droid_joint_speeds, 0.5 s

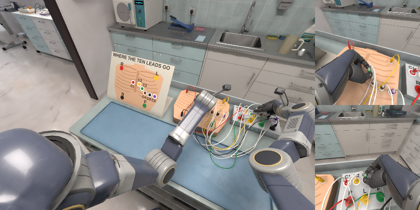R joints -2 67 49 31 -11 -49 3, 788 -230 88, 24 52 -82, 91 -42 0, 1, tips 13 34 125, 16 56 127, 6 45 65, -10 43 57, -21 42 52. L joints -29 46 16 61 -28 -59 70, 705 10 93, 37 -44 -82, -76 -65 0, 1, tips 15 -35 124, 16 -57 125, 6 -44 64, -10 -43 57, -22 -42 52. Torso joints 614. Base. Camera 108 35 618, 63 31 -71, 45 -90 0

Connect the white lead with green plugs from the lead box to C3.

[-0.01, -0.03, 0.01, 0.00, 0.03, 0.06, -0.03, 1.00, 0.000, 0.000, 0.000, 0.000, 0.000, 0.000, 0.000, 0.000, 0.000, 0.000, 0.000, 0.000, 0.000, 0.000, 0.000, 0.00, -0.03, 0.01, 0.00, 0.01, 0.04, 0.02, 1.00, 0.000, 0.000, 0.000, 0.000, 0.000, 0.000, 0.000, 0.000, 0.000, 0.000, 0.000, 0.000, 0.000, 0.000, 0.000, 0.000, 0.000, 0.000, 0.000]
